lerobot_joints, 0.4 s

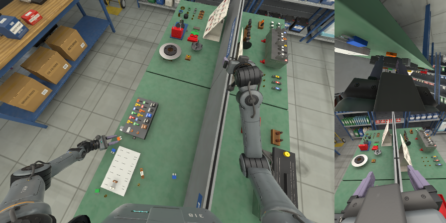R joints 25 21 -11 105 0 -70 21, 684 -314 511, 85 -19 -49, -16 -98 9, 94. L joints 17 51 -87 45 14 51 -137, 327 413 31, 40 -70 -59, 87 50 0, 37. Torso joints 716. Base. Camera 216 3 973, 36 2 -93, 6 -100 0
{"right_j1.pos": 25.2, "right_j2.pos": 20.5, "right_j3.pos": -10.7, "right_j4.pos": 104.8, "right_j5.pos": -0.1, "right_j6.pos": -69.9, "right_j7.pos": 20.5, "right_grip.pos": 100, "left_j1.pos": 16.9, "left_j2.pos": 51.0, "left_j3.pos": -86.7, "left_j4.pos": 45.0, "left_j5.pos": 14.1, "left_j6.pos": 51.0, "left_j7.pos": -136.7, "left_grip.pos": 39, "t1.pos": 716.1, "forward.pos": 0.0, "left.pos": 0.0, "turn_left.pos": 0.0}

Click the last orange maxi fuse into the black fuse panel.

{"right_j1.pos": 25.2, "right_j2.pos": 20.5, "right_j3.pos": -10.7, "right_j4.pos": 104.8, "right_j5.pos": -0.1, "right_j6.pos": -69.9, "right_j7.pos": 20.5, "right_grip.pos": 100, "left_j1.pos": 16.4, "left_j2.pos": 47.3, "left_j3.pos": -85.9, "left_j4.pos": 38.8, "left_j5.pos": 14.1, "left_j6.pos": 53.5, "left_j7.pos": -136.8, "left_grip.pos": 39, "t1.pos": 716.2, "forward.pos": -0.1, "left.pos": 0.1, "turn_left.pos": 0.0}
